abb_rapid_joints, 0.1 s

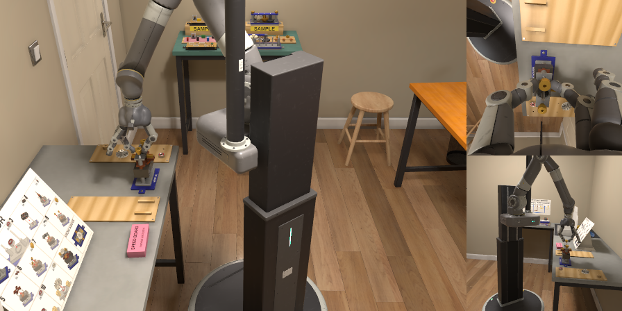R joints -31 25 16 129 -22 31 -3, 347 299 994, 1 2 -100, 59 81 2, 20, tips 0 -22 175, 30 100 175, 0 21 178, -30 99 175. Torso joints 879. Base. Camera -1010 834 1863, 69 -49 -54, -58 -82 -1
MoveAbsJ [-31.3,24.7,16.1,128.8,-22.2,31.0,-3.2], vmax, fine, tool0;
g_MoveTo 19.9;
Set_thumb [0.0,-21.8,175.5];
Set_index [30.3,99.7,174.7];
Set_middle [0.0,21.5,177.8];
Set_ring [-30.3,99.4,174.8];
Set_torso [878.7];
Set_base [0.0,0.0,0.0];

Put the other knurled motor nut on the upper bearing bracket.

MoveAbsJ [-31.1,25.1,16.1,129.0,-22.0,30.2,-3.1], vmax, fine, tool0;
g_MoveTo 5.0;
Set_thumb [0.0,-16.6,173.9];
Set_index [30.3,99.5,174.8];
Set_middle [0.0,13.5,175.5];
Set_ring [-30.3,99.2,174.9];
